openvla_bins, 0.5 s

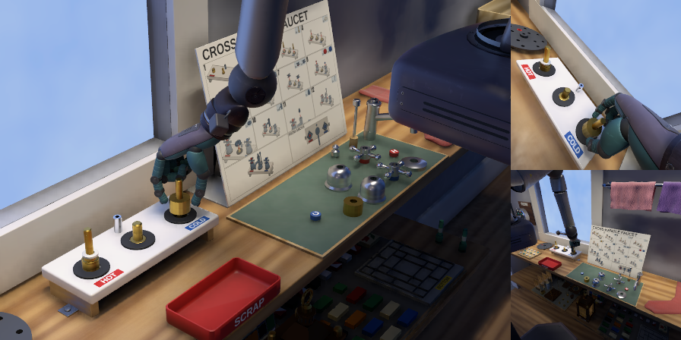R -127 46 1296, -4 92 39, -98 -12 18, 24, tips 12 21 124, 19 74 126, 6 45 69, -10 41 62, -22 41 56. Base. Camera 734, 1 -88 -47

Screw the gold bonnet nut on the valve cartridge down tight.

128 128 128 128 128 128 0 127 142 128 130 114 126 128 128 128 128 128 128 128 128 128 128 128 128
